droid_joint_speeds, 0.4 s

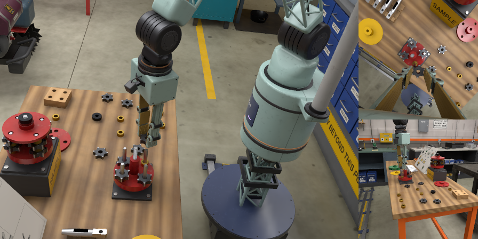R joints -37 32 114 -2 34 8, 577 399 159, 0 -2 -100, 50 -87 2, 42. Torso joints 164. Camera 615 1255 924, -11 -77 -63, -99 4 13

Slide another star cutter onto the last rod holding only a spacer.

[-0.04, 0.04, -0.03, 0.00, 0.00, 0.04, 0.82, 0.000]
